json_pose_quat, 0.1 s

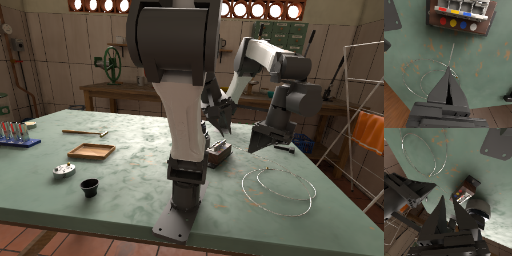R 116 -141 127, 34 32 -88, -84 -32 -44, 18. L 191 -89 66, -12 -6 -99, 31 95 -9, 0. Camera 163 -642 301, -26 91 -32, 95 29 6
{"right": {"position": [0.116, -0.141, 0.127], "rotation": [0.236, -0.809, 0.535, -0.054], "gripper": 0.018}, "left": {"position": [0.191, -0.089, 0.066], "rotation": [0.055, -0.160, -0.985, 0.038], "gripper": 0.000}}

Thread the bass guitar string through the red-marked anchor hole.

{"right": {"position": [0.104, -0.131, 0.122], "rotation": [0.272, -0.863, 0.417, -0.082]}, "left": {"position": [0.184, -0.092, 0.064], "rotation": [0.059, -0.154, -0.986, 0.040]}}
